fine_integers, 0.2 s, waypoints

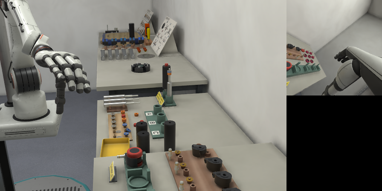R 320 -567 362, 14 -64 -76, 54 -59 60, 136, tips 21 -16 175, 30 149 177, 6 149 178, -18 150 173, -40 147 146. Base. Camera 428 -1482 701, 11 93 -35, 99 -12 -3
31958,-56682,36170,23101,7583,-846,13630,2126,-1556,17525,2991,14852,17695,564,14921,17793,-1779,14978,17267,-3989,14707,14584,0,0,0

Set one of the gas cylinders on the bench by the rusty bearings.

34420,-56017,38775,20698,9694,-2102,13630,2119,-1548,17527,2995,14843,17699,560,14914,17796,-1782,14967,17270,-3990,14700,14588,-13,25,2
